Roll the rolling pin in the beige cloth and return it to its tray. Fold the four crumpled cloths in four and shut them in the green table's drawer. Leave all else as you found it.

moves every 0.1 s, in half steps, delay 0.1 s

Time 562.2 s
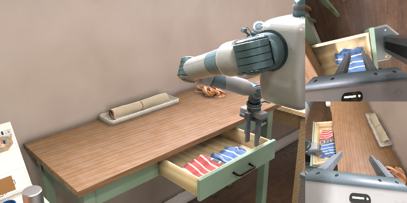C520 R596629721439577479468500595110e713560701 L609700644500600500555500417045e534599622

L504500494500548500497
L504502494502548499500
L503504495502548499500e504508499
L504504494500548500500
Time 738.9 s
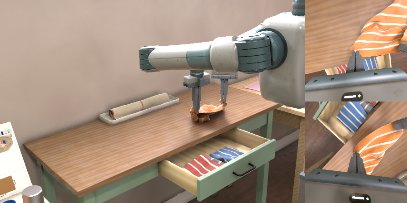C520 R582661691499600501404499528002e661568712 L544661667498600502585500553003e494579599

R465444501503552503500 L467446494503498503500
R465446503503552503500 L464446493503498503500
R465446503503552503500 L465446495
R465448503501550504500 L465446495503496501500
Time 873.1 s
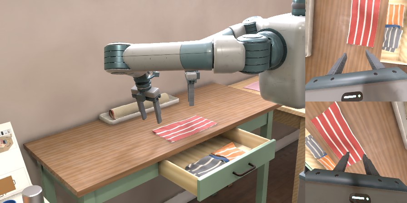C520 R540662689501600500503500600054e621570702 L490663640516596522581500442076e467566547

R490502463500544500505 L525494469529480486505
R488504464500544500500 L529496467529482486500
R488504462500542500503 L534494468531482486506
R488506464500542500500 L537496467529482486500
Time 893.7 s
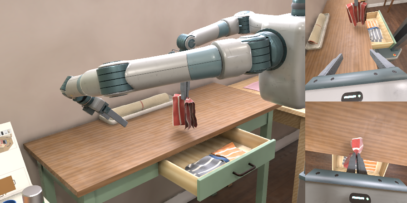C520 R529644655496600496578506563006e608562696 L454646604554572544565498424111e468572509

hold
hold
hold
hold
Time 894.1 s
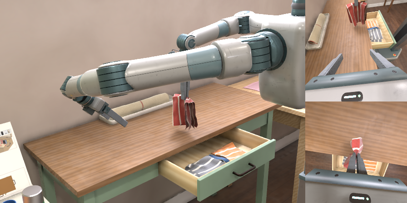C520 R529644655496600496578506563006e608562696 L454646604554572544565498424111e468572509

hold
hold
hold
hold
hold
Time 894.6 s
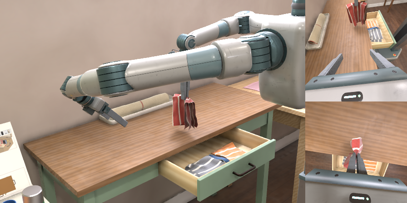C520 R529644655496600496578506563006e608562696 L454646604554572544565498424111e468572509

hold
hold
hold
hold
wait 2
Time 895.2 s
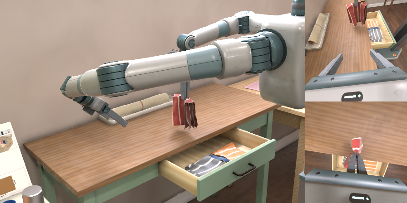C520 R529644655496600496578506563006e608562696 L454646604554572544565498424111e468572509

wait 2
R502498480 L495492497496500501500
R501498458499500503500 L485486494493498504500
R497498425 L472478490488496508500
R495500401497500505500 L464472487485494511500
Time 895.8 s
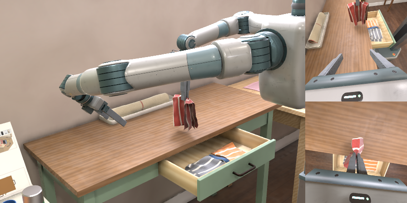C520 R529644652495600496578506563006e607562695 L452645603553573543566497425111e468571509

R492502385496500506500 L457468485481492513500
R490504379496500506500 L457470485482490514500
R485506378496500506500 L459470484480490515500
R482506380496498506500 L465472484480490515500
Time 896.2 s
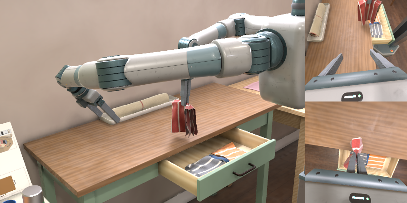C520 R528644634493600494578509562006e601564690 L445641601546581538569494428111e467568511

R476506382494498506500 L470474485479492513500
R474508382494500506500e436518439 L474476483481492513500
R466508377494500508500e434518433 L478478484485496513500
R458510371494500508500e431516426 L480478485489498512500
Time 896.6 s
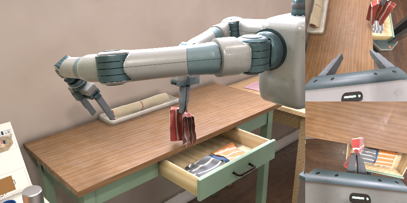C520 R523646615490599492577513562006e591567682 L440637598538587530573491432111e467564512

R451512363493500511500 L484478484491500511500
R446512360493500511500 L484478484491500511500
R450516367491500511500 L487480485491500511500e499482509
R455518382491500511500 L489482487491500511500e499480509
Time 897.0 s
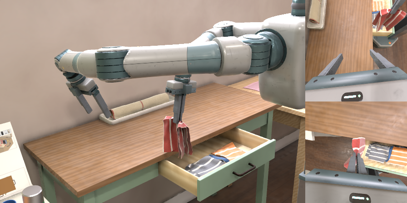C520 R515648593485598489576519562006e579569669 L437634596532591526574493433111e467561511

R469524411492500509500 L492486490492500509500
R483532440494500508500 L496490495494500508500
R496554470496500506500
R503574491 L502496499497500503500
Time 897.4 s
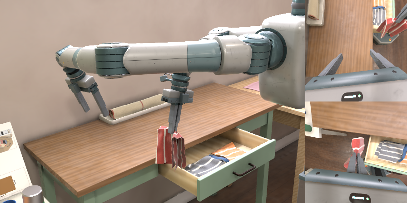C520 R510653579481597485575524561005e573574658 L435633594528594522574494433111e467558512

R512586504
R516584511e514554504
R525566517499500503500e518538515
R535546524497500505500
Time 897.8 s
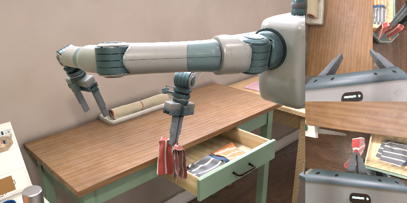C520 R511666579480597484575525561005e574583657 L435633594527594521574493434111e467558512

R547528535496500506500
R559520544496500506500
R562516549495500504500
R562518547496500506500
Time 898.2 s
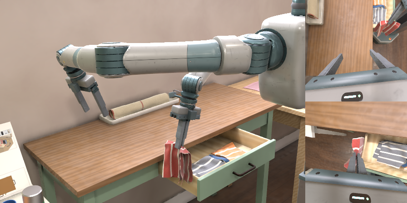C520 R518671585477596482574529560005e579587664 L435633594527594521574493434111e467558512

R556526543492500509500e560526560
R550534536490500514500
R543542530487500517500
R540548527485500518500
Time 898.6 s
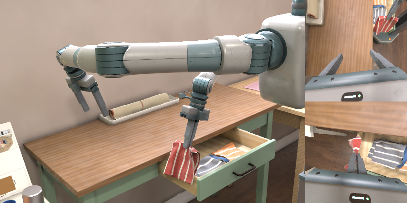C520 R526676592472594478573535559005e589591674 L435633594527594521574493434111e467558512

R538552527483500520500
R537552528483500520500
R539550529483500520500e597564540
R541546529484500522500e598558537
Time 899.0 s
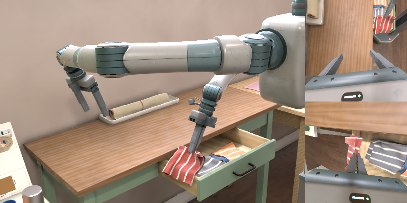C520 R532684597463588470568548555005e603602683 L435633594527594521574493434111e467558512

R543544530484500522500e604556533
R544542532484500522500
R545540534485500520500
R547538535487500517500
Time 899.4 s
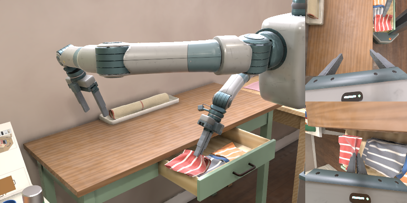C520 R538692602453580462562560551005e620611689 L435633594527594521574493434111e467558512

R549536534488500514500
R550536536489500512500
R550534538491500511500
R550534538492500509500e568508514
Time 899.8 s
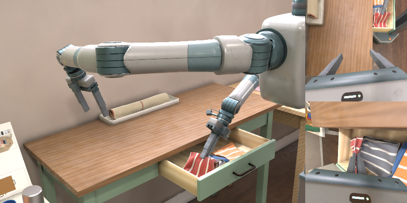C520 R546698607447573457557568546005e636617692 L435633594527594521574493434111e467558512

R553534539e559500514
R553532539e549494514
R545528536e540492512
R537520528e528492510
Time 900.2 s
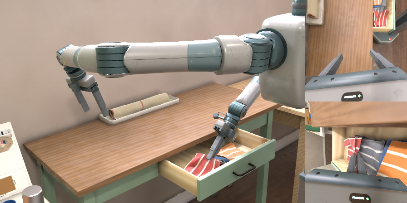C520 R554704614445571455555571545005e647619694 L435633594527594521574493434111e467558512

R524512515e515494506
R513504506e503496503
Re498498501
R503500501
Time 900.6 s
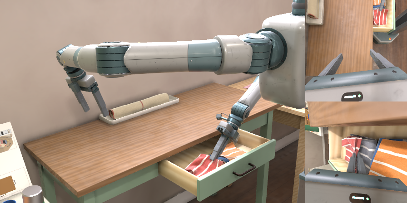C520 R557706617445571455555571545005e651618695 L435633594527594521574493434111e467558512

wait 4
L504496499
hold
hold
R502496499500500500510
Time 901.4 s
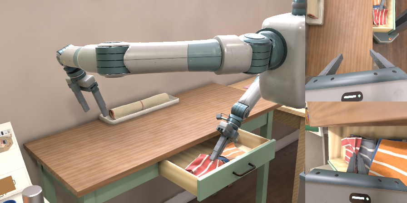C520 R557706617445571455555571545005e651618695 L435633594527594521574493434111e467558512

R504496501501500502519
R504494501
R508494504
R513488506
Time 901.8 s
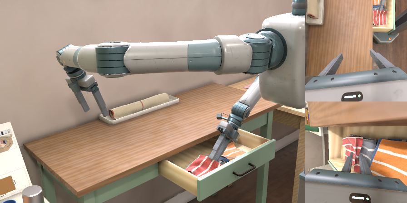C520 R557706617445571456555571545024e652618695 L435633594527594521574493434111e467558512

R519482513
R527474518
R533468523500500500504e519460525
R531462524e519456525
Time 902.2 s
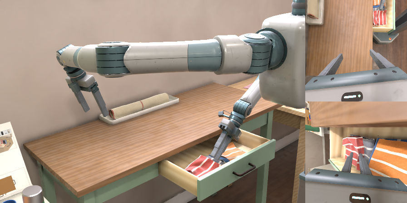C520 R560703619445571456555571545026e654616697 L435633594527594521574493434111e467558512

R527458518501500497503
R518458515508500491500
R511458509513500483504
R502456508519500475500
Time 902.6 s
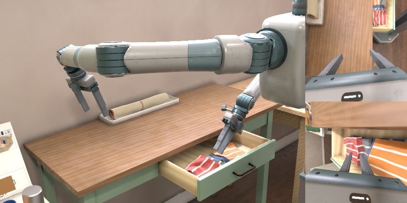C520 R564697622446573457556569546035e657610701 L435633594527594521574493434111e467558512

R498452507520500472504
R494448508522500472500e399422514
R493446511522500472503
R489442510524500471500
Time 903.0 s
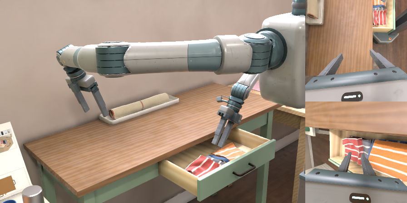C520 R563689624458584466566554553042e647600703 L435633594527594521574493434111e467558512

R485438511524500471504
R478432509524500471500
R471428509522500472504e381390476
R465424509522500472500
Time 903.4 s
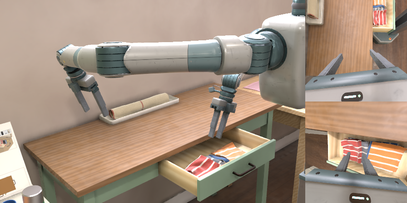C520 R560679626472593478573536559050e629586703 L435633594527594521574493434111e467558512

R465426507522498472500
R474444504
R487468500509500489500
hold
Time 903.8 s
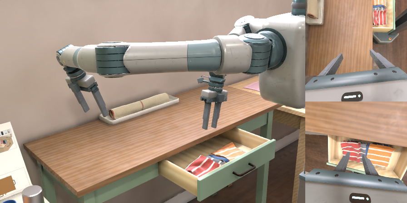C520 R554669627485598489576519562050e611569697 L435633594527594521574493434111e467558512

hold
R503498501
hold
R506494506 L513500500501500502496
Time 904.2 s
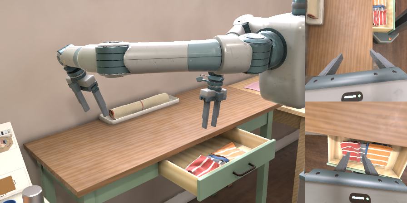C520 R554668627486598489577517562050e610568696 L435632594527594521574493434111e467558512

R515488520 L529506505499502503500
R526476542502500499506 L555514514497502505493
R540466563501500497500 L581524524496504508500
R546458577503500497503e568450534 L600530528495506510493
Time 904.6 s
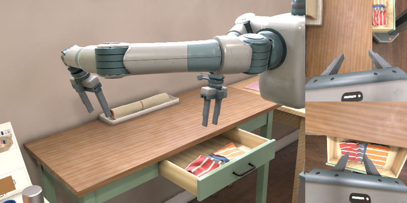C520 R556666631486599490577517562056e612566698 L439634595526595520574494433100e467558510

R553456584e579448535 L611534529495506510500
R551456584503500497504e580446533 L612536528495506510493e499498509
R552458582503500495500e584452531 L614538526494506508500
R550458581503500495504e577456523 L613536524494508508494
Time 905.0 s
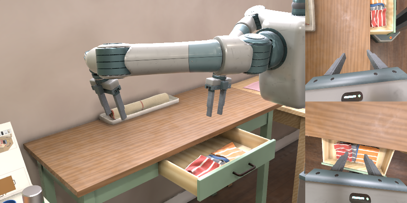C520 R564659644488599491577515562064e625558704 L456640600520597516572496431086e468558509

R548458581e583458523 L615536523494508508500
R547462579503500497504 L614536521495506510493
R548462577503498497500 L614536521495506510500
R548466575503498495505 L614536520495506510493
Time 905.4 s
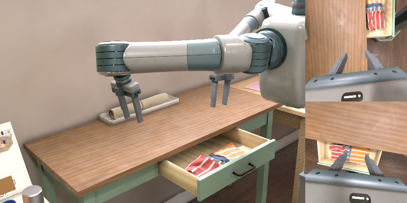C520 R571653657490599492577513562072e638551708 L474646605516598512570498428073e467558513

R545466574503500495500 L614536520495506510500
R542470570503500495504 L613536518495508510494
R541472569 L614536515494508508500
R543474566503498497503e562480503 L614536515494506508496
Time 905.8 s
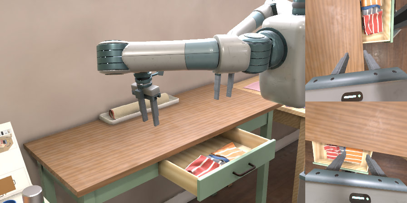C520 R578648669492599493577510563081e650547710 L492653608510599509567500426060e466559522

R540474565506496498500e559480502 L617536516496504506500e501516592
R541474562506494498504e554480499 L619536518497502505496e505520599
R541476562508494499500 L620536520497502503500e512526608
R541476560506492498504 L622538519497502503496e515530611
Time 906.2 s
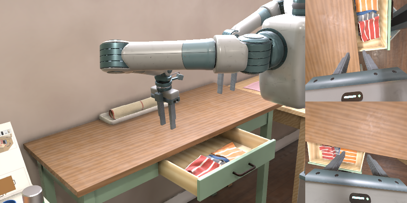C520 R584644680493600496576508565088e660544711 L510659611506600506565500424052e466562536

R541476560506492500500 L623540521
R542478558506492498504 L623540521499502503496
R543480555508492499500 L624540520499502503500
R542480551508492499504 L624538518497502503497
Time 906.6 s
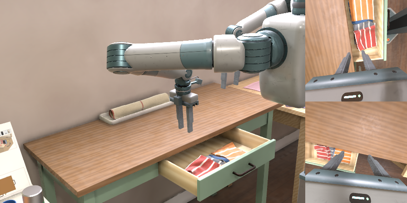C520 R590640689494600498573506568096e670542710 L529665615505600504565500424044e469567554

R540480550508492499500 L622538513497502503500
R539482548506492498504 L620538507497502503496e560552617
R538484546506494498500 L618538499
R537486543506494498504 L613536492499502503496
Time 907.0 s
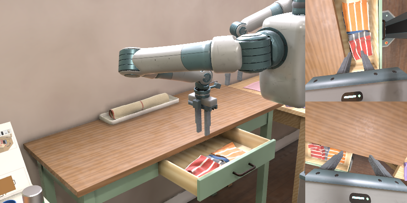C520 R597638698494600502570503572104e679541709 L549672617503600502564500423037e477576573

R534488539508492499500e534496493 L611534485499502503500
R533490536508492499503 L605532474497502505497
R531492532506492500500 L602530464
R530494528504492499504 L596528452501500504500
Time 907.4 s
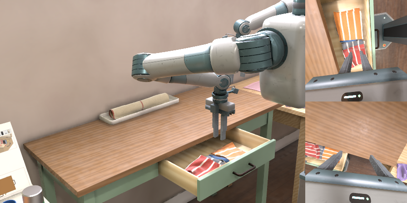C520 R602636705494600505566500575111e685541708 L567678615500600501563500423030e487585589

R528496527504490499500 L591526438504500505500
R526498523502490499504 L586526428506500504500
R525498519502490499500 L585524418506500504500
R523498513502490499500 L576520418506500504500e575578530
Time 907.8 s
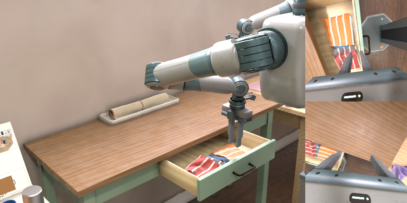C520 R607636710494600506562499578119e691542707 L581682606498600503563503423030e499597598

R520498510501492497500 L562516427506500504500e568564526
R513498506501494497500 L541510446
L523504467503500501500
R502498499500498500500
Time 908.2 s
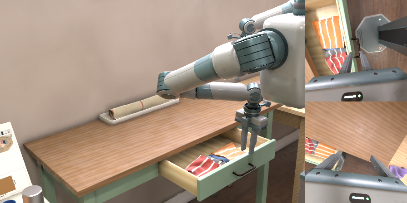C520 R610636712495600507559498581119e694543706 L591685595496600505563507423030e510609602

hold
hold
hold
hold
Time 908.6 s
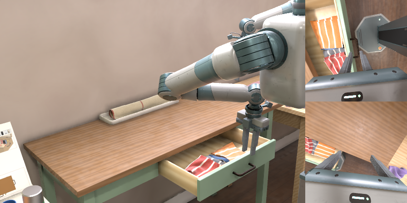C520 R610636712494600506558498581119e695543706 L592685594496600506563507423030e512610603

R499496496
R496496495 L497500497
R494496494 L494502496
hold
hold
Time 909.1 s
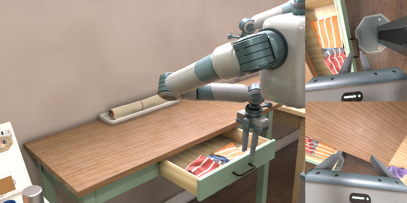C520 R609636712494600506558498581119e694543706 L592685594496600505563507423030e512610602

hold
hold
L503510495503500501500
L504524492503500503500
L507544489506500504500
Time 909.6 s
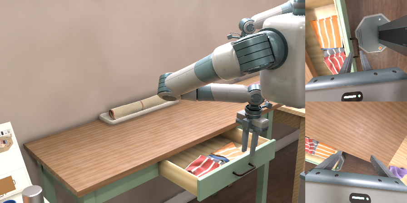C520 R609636712494600506558498581119e694543706 L591686594495600506563508423030e511610602

L506560487506500506500
L505570490508500506500
L502574493511502507500
L497574499513502508500
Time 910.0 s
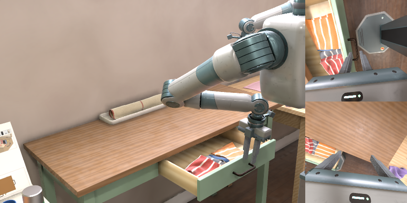C520 R609636712494600506558498581119e694543706 L593696593492599509563512423030e515617600

L496572501514500512500e525542487
L495562504514500510500e527534491
L496548506511500509500
L497528503508500506500
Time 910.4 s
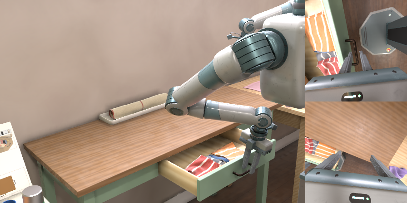C520 R609636712494600506558498581119e694543706 L592707593486598516561521424030e519625597

hold
hold
L499500498
hold
hold
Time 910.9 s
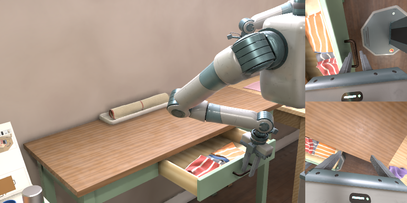C520 R609636712494600506558498581119e694543706 L592710594485597519561524425030e521627597

L499500498500500500470
hold
hold
hold
